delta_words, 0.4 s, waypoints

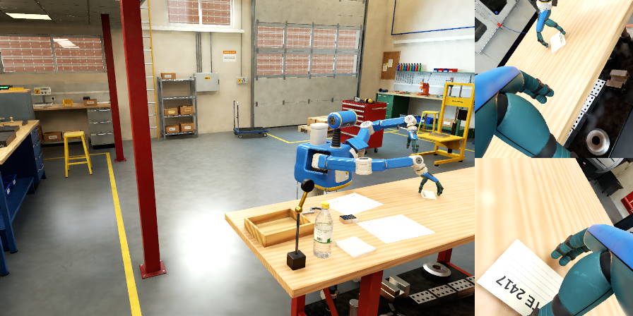R 1188 776 1911, 1 100 0, 93 -1 -37, 85, tips 15 -3 125, 21 97 126, 4 96 125. L 1295 624 2387, 0 100 0, 5 0 100, 96, tips 15 12 123, 21 -106 124, 4 -106 125. Base. Camera 798, 0 28 96, 100 0 0

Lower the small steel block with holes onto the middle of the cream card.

R left 17 up 56 near 8 cw 1 close 1t500500500i500500500m500500500 L right 0 B500500500
